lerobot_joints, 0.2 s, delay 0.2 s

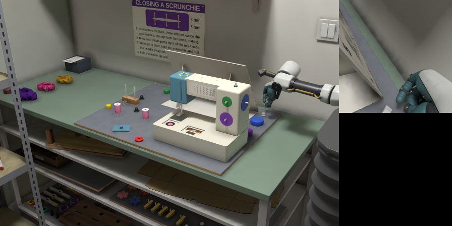R joints 16 29 73 5 -58 57, 515 -516 867, 17 11 -98, 57 -82 0, 14, tips 18 27 106, 17 67 108, 6 43 74, -10 40 66, -21 39 59. Torso joints 431. Base. Camera -51 1004 1570, 53 -74 -42, -82 -57 -2
{"j1.pos": 16.4, "j2.pos": 29.2, "j3.pos": 72.6, "j4.pos": 5.1, "j5.pos": -58.5, "j6.pos": 56.9, "grip.pos": 14, "thumb_x.pos": 17.6, "thumb_y.pos": 26.6, "thumb_z.pos": 106.5, "index_x.pos": 17.5, "index_y.pos": 67.2, "index_z.pos": 108.0, "middle_x.pos": 6.3, "middle_y.pos": 43.2, "middle_z.pos": 74.2, "ring_x.pos": -9.5, "ring_y.pos": 39.9, "ring_z.pos": 65.7, "little_x.pos": -21.5, "little_y.pos": 39.4, "little_z.pos": 59.2, "t1.pos": 431.1, "forward.pos": 0.0, "left.pos": 0.0, "turn_left.pos": 0.0}

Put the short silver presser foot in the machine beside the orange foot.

{"j1.pos": 18.7, "j2.pos": 27.9, "j3.pos": 66.2, "j4.pos": 3.8, "j5.pos": -54.6, "j6.pos": 57.3, "grip.pos": 14, "thumb_x.pos": 17.6, "thumb_y.pos": 26.6, "thumb_z.pos": 106.5, "index_x.pos": 17.5, "index_y.pos": 67.2, "index_z.pos": 107.9, "middle_x.pos": 6.2, "middle_y.pos": 43.4, "middle_z.pos": 73.7, "ring_x.pos": -9.5, "ring_y.pos": 39.8, "ring_z.pos": 65.7, "little_x.pos": -21.4, "little_y.pos": 39.5, "little_z.pos": 59.3, "t1.pos": 431.1, "forward.pos": 0.0, "left.pos": 0.0, "turn_left.pos": 0.0}
